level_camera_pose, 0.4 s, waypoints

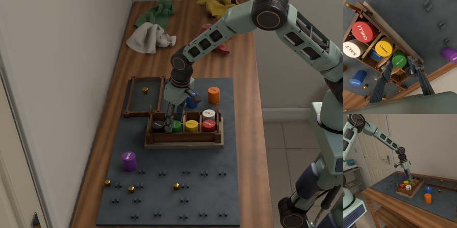R -69 1165 1493, -17 98 11, -55 -1 -83, 53. Base. Camera 1261, -4 60 80, 100 7 0
R483791623483598511445499417053 B500500500

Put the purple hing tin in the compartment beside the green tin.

R482786623482598511445499417053
